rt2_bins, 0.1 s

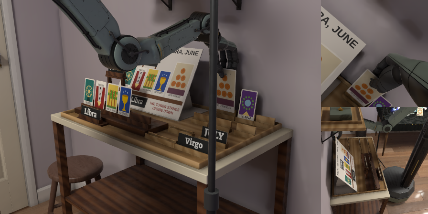R 763 321 1006, 20 9 -98, 84 50 22, 0, tips 20 49 148, 27 65 149, 5 63 149, -16 61 145. Base. Camera 93 -927 1272, 30 91 -27, 95 -32 -3

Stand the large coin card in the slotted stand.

0 117 124 134 127 131 127 255 128 128 128 128 128 128 128 128 128 128 128 128 128 128 128
